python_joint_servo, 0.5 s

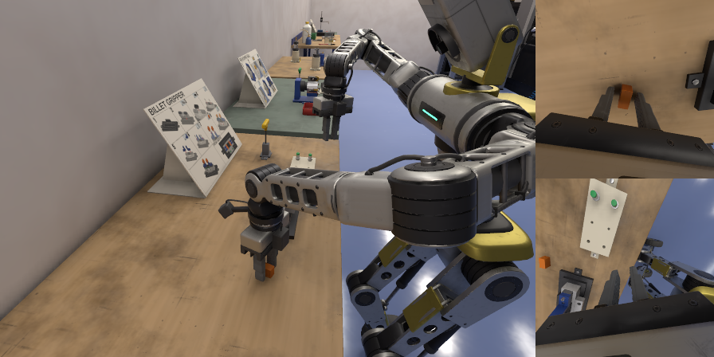R joints 137 65 -125 138 -70 83 133, 289 -230 153, 0 0 -100, -92 -40 0, 18. L joints 97 40 -113 92 -85 71 20, 478 197 17, 0 0 -100, -51 -86 0, 36. Torso joints 380. Base. Camera 466 697 507, 1 -88 -48, -100 -2 0
right.servo_j([2.397, 1.126, -2.174, 2.405, -1.229, 1.446, 2.316])
right.gripper.move(0.018)
left.servo_j([1.691, 0.693, -1.967, 1.614, -1.484, 1.247, 0.353])
left.gripper.move(0.036)
torso.move(0.380)
base.move(0.000, 0.000, 0.000)

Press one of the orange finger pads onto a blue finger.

left.servo_j([1.690, 0.690, -1.966, 1.612, -1.485, 1.247, 0.357])
left.gripper.move(0.000)
